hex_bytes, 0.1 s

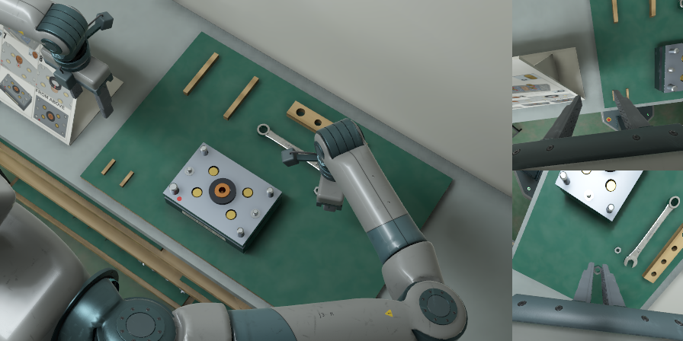R 108 1543 614, 0 100 0, 21 0 98, 16. L -368 1483 809, -1 100 0, 82 1 -57, 68. Base. Camera 1658, -2 92 40, 100 3 0

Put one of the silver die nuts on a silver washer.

9248058017FF80B659EF3800800800800800800777800800800
